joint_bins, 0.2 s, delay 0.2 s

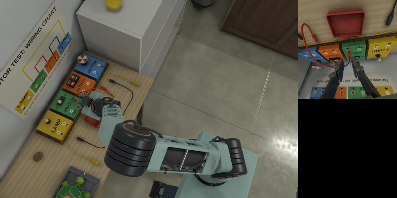R joints -30 47 -37 123 -20 -27 32, 612 -48 113, 67 -14 -73, 1 98 -18, 25. Torso joints 390. Base. Camera 237 203 1140, 10 -35 -93, -91 -40 5

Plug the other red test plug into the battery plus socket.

113 138 103 134 109 114 92 46 128 128 128 128
